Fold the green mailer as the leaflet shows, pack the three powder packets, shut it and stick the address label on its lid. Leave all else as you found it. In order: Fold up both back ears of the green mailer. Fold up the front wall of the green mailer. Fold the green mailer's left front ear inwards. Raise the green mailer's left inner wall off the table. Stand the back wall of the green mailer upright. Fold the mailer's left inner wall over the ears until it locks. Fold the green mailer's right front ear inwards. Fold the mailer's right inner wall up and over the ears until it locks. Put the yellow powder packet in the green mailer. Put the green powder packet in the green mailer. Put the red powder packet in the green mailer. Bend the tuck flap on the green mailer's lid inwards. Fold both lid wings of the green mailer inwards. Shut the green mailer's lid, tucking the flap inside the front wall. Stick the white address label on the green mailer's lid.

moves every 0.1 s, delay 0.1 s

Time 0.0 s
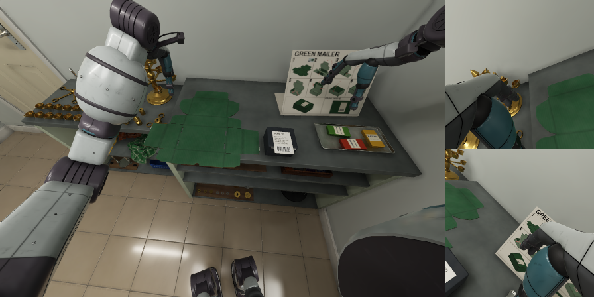C556 R601581366500600500476500597119t521486652i530630654m506630655e623444265 L446590398500600500523500403119t521513652i530370654m506370654e399601294

hold
B499502498
B498506493
B496513485
B495520478
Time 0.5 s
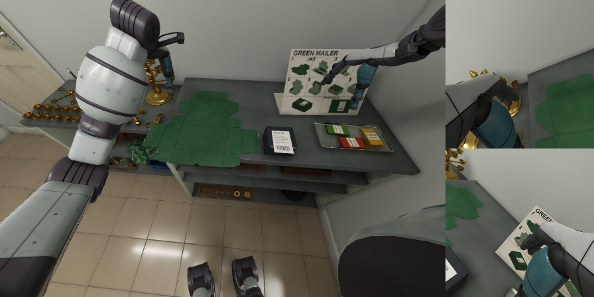C556 R601582366500600500476500597119t521486652i530630654m506630655e623444266 L446590397499600500523500403119t521513652i530370654m506370654e398601294

B493525472
B492529468
B491533464
B490535462
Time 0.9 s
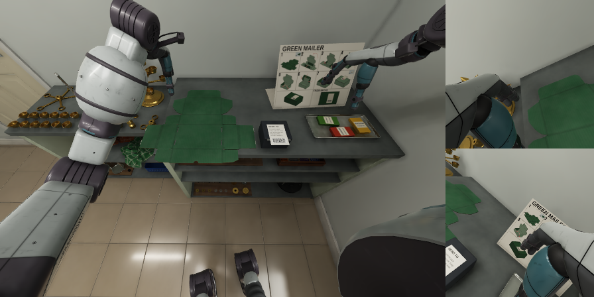C556 R601581366500600500476500597119t521486652i530630654m506630655e624444268 L446590398499600500523500403119t521513652i530370654m506370654e399601294

B490535461
B491534462
B491532464
B492529468
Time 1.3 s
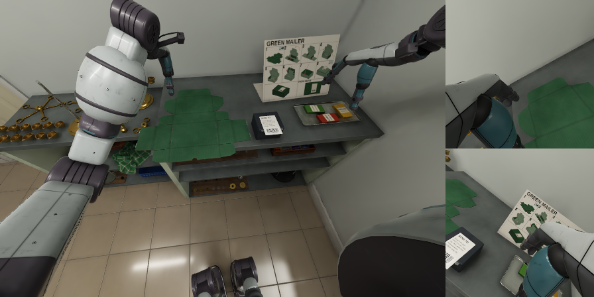C556 R601581366500600500476500597119t521486652i530630654m506630655e624444268 L446590398499600500523500403119t521513652i530370654m506370654e399601294

B493524473
B495519479
B496513485
B498507492
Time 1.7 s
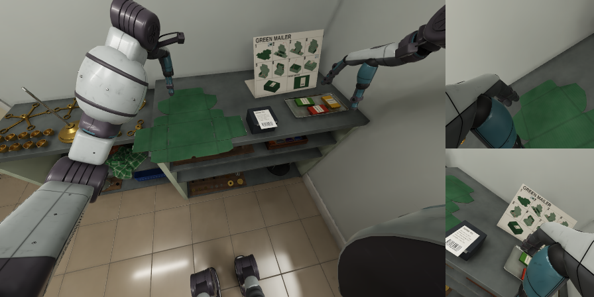C556 R601581366500600500476500597119t521486652i530630654m506630655e624444267 L446590398500600500523500403119t521513652i530370654m506370654e399601295

hold
hold
hold
hold
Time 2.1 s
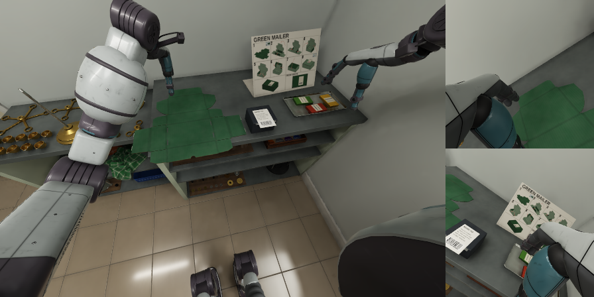C556 R601582366500600500476500597119t521486652i530630654m506630655e623444265 L446590398499600500523500403119t521513652i530370654m506370654e398601294

hold
hold
hold
hold
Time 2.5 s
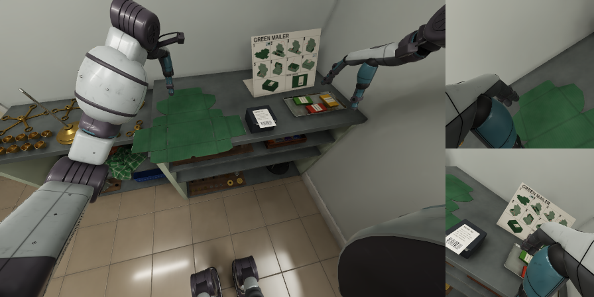C556 R601581366500600500476500597119t521486652i530630654m506630655e623444265 L446590398500600500523500403119t521513652i530370654m506370654e399601294

R500499500 L500499500
R500493500e499494499 L500492500e507498500
R500484500501500500500e498485499 L500482500501500500500e513493500
R500476500e497478498 L500474500e515485499
R500472499e496474497 L500471499e515481499
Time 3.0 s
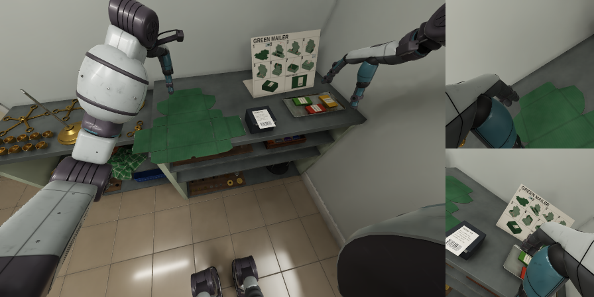C556 R601580367500600500476499597119t521486652i530630654m506630655e623444265 L446588399500600501523501403119t521513652i530370654m506370654e401602295

R500471500501500500500e496474496 L500471500e514479499
R500476500e498477499 L500476500501500501500e511479497
R500480500e499478501 L500480500e509480494
R500481500e500479502 L500481500e509479493
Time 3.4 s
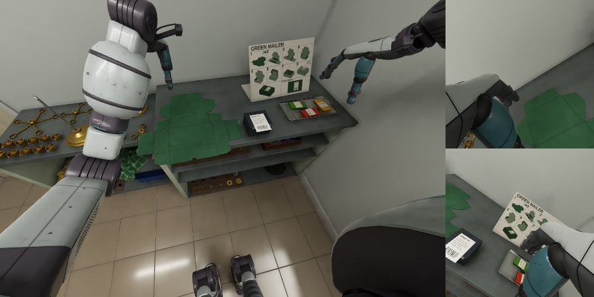C556 R600579371500600502476498597119t521486652i530630654m506630655e620444268 L445586403499600502523502403119t521513652i530370654m506370654e406604299

R501481500e499479503 L501482500e511479493
R500485500499500500500e499481505 L500487499499500500500e513481491
R500492500e502485509 L500496499e514485488
R500502501499500500500e501493510 L500506500498500500500e512496490
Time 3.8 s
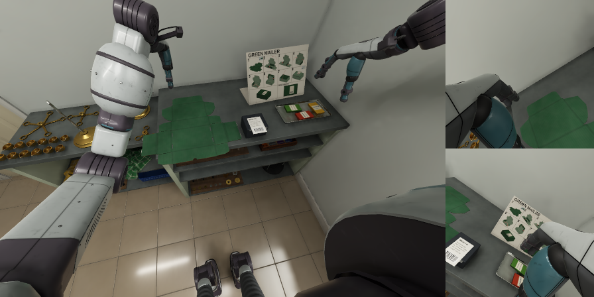C556 R598582378500600501476499597119t521486652i530630654m506630655e618446276 L443590409499600502523502403119t521513652i530370654m506370654e409607303

Re499500507 L500508500
R500505500499500500500
R499496501 L500495502501500500500
hold
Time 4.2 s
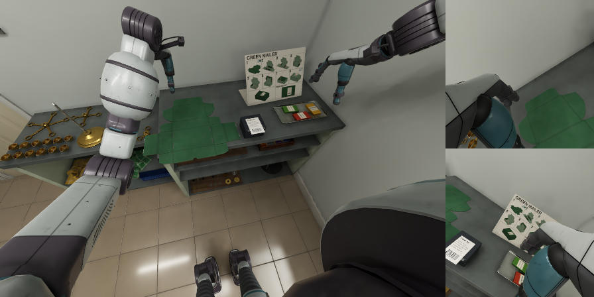C556 R598588380500600499476500597119t521486652i530630654m506630655e617448282 L443596412499600499523499403119t521513652i530370654m506370654e411610302

L500499498
hold
R501499501
R501500502501500500500
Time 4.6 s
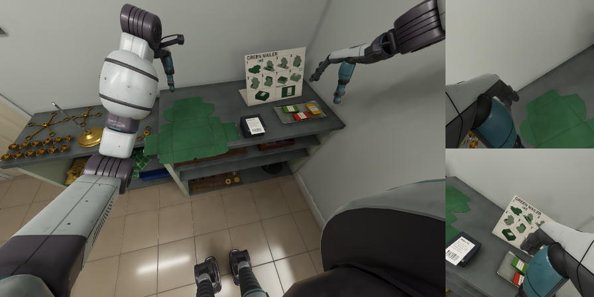C556 R598587380500600500476500597119t521486652i530630654m506630655e617448282 L443595412499600500523500403119t521513652i530370654m506370654e411610303

R501500503
R502500503502499500500
R502500503502499500500
R503500504503499500500
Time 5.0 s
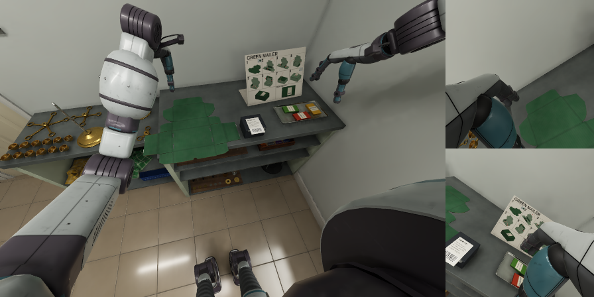C556 R598587381500600501476499597119t521486652i530630654m506630655e619449281 L443595412499600500523500403119t521513652i530370654m506370654e411610303

R503500506503499499500
R503501506503499499500
R503501507504499500500
R504501507504499500500
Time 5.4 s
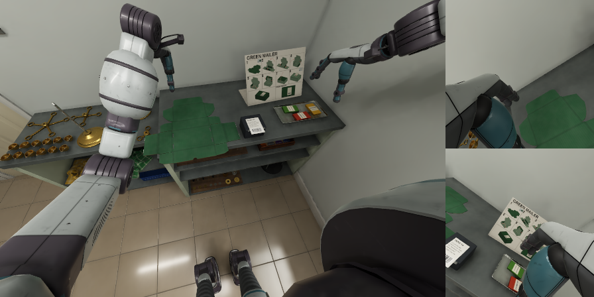C556 R599588384501600505474495596119t521486652i530630654m506630655e624453280 L443595412499600500523500403119t521513652i530370654m506370654e411610303

R505501507504499499500e520516494
R505502507504499499500
R505503508504499499500
R504503509505498499500e525522493
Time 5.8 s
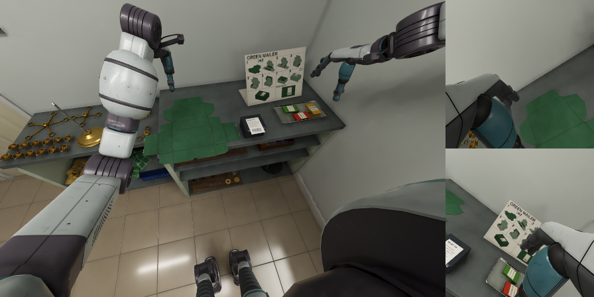C556 R601588387501599511473490596119t521486652i530630654m506630655e633459277 L443595412499600500523500403119t521513652i530370654m506370654e411610303

R504503509505499499500e527526492
R504503509504499499500e526527492
R504505508504499499500
R504505509504499499500e524530493
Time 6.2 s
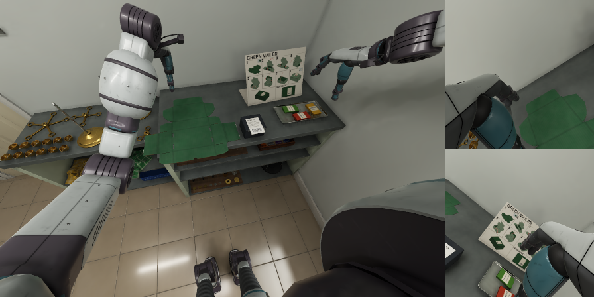C556 R603590391503598518470484594119t521486652i530630654m506630655e643469275 L443595412499600500523500403119t521513652i530370654m506370654e411610303

R505506510504499498500e524533494
R505507510504499499500e524535494
R504508509503500499500e523537495
R505509509503500499500e522540495
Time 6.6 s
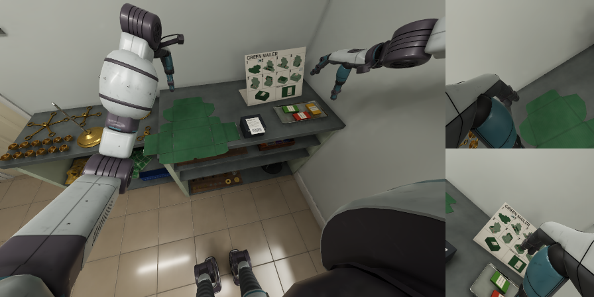C556 R605592396504597523469479593119t521486652i530630654m506630655e653483272 L443595412499600500523500403119t521513652i530370654m506370654e411610303

R505511510503500499500e520542496
R505512510e518544497
R504514510501501500500e517544497
R504515511501502500500e515546499
